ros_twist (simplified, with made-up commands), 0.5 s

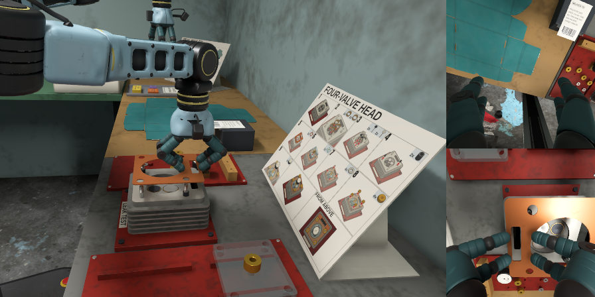R 398 -396 915, 0 0 -100, -96 29 0, 26, tips 18 -21 109, 19 22 110, -19 22 110, -19 -21 109. L 518 134 1090, 0 0 -100, 0 -100 0, 112, tips 19 66 131, 19 -66 131, -19 -66 131, -19 66 131. Base. Camera 155 -934 1213, 47 80 -38, 87 -48 7

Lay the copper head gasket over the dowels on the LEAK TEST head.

right_twist: {linear: {x: 0.000, y: 0.003, z: -0.003}, angular: {x: 0.00, y: 0.00, z: 0.00}}
right_gripper: {position: 0.012}
right_thumb: {thumb_x: 0.000, thumb_y: 0.000, thumb_z: 0.000}
right_index: {index_x: 0.000, index_y: 0.000, index_z: 0.000}
right_middle: {middle_x: 0.000, middle_y: 0.000, middle_z: 0.000}
right_ring: {ring_x: 0.000, ring_y: 0.000, ring_z: 0.000}
left_twist: {linear: {x: 0.000, y: 0.000, z: 0.000}, angular: {x: 0.00, y: 0.00, z: 0.00}}
left_gripper: {position: 0.112}
left_thumb: {thumb_x: 0.000, thumb_y: 0.000, thumb_z: 0.000}
left_index: {index_x: 0.000, index_y: 0.000, index_z: 0.000}
left_middle: {middle_x: 0.000, middle_y: 0.000, middle_z: 0.000}
left_ring: {ring_x: 0.000, ring_y: 0.000, ring_z: 0.000}
cmd_vel: {linear: {x: 0.000, y: 0.000}, angular: {z: 0.000}}
